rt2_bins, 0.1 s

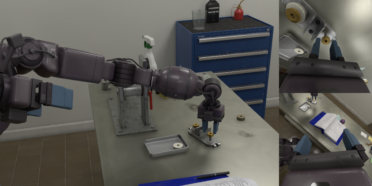R 497 -40 499, 21 85 -48, 92 -1 38, 94. L 503 734 67, 0 0 -100, 99 14 0, 31. Camera 1024 -474 800, -53 75 -40, 82 56 -4

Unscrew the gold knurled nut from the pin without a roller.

0 128 128 128 128 128 128 0 128 128 128 128 128 86 172
